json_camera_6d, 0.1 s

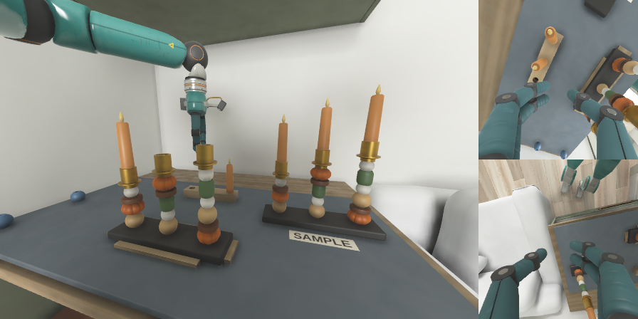R 254 -59 45, 1 98 19, -91 -7 41, 34, tips 0 -26 146, 12 25 147, -12 25 147. L -119 -38 466, 0 98 19, 15 19 -97, 26, tips 0 22 145, 12 -21 146, -12 -21 146. Base. Head 46 11. Camera 245, 0 -98 -19
{"right": {"position": [0.254, -0.059, 0.045], "rotation": [-0.416, 0.180, -0.892, -0.909, -0.070, 0.410], "gripper": 0.034, "thumb": [0.000, -0.026, 0.146], "index": [0.012, 0.025, 0.147], "middle": [-0.012, 0.025, 0.147]}, "left": {"position": [-0.119, -0.038, 0.466], "rotation": [0.989, -0.027, 0.148, 0.150, 0.189, -0.970], "gripper": 0.026, "thumb": [0.000, 0.022, 0.145], "index": [0.012, -0.021, 0.146], "middle": [-0.012, -0.021, 0.146]}, "base": [0.000, 0.000, 0.000], "head": [0.800, 0.193]}

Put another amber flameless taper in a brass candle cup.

{"right": {"position": [0.254, -0.059, 0.046], "rotation": [-0.416, 0.179, -0.892, -0.909, -0.070, 0.410], "gripper": 0.034, "thumb": [0.000, -0.026, 0.145], "index": [0.012, 0.025, 0.147], "middle": [-0.012, 0.025, 0.146]}, "left": {"position": [-0.105, -0.031, 0.503], "rotation": [0.990, -0.026, 0.140, 0.143, 0.194, -0.971], "gripper": 0.026, "thumb": [0.000, 0.022, 0.145], "index": [0.012, -0.021, 0.146], "middle": [-0.012, -0.021, 0.146]}, "base": [0.000, 0.000, 0.000], "head": [0.800, 0.193]}
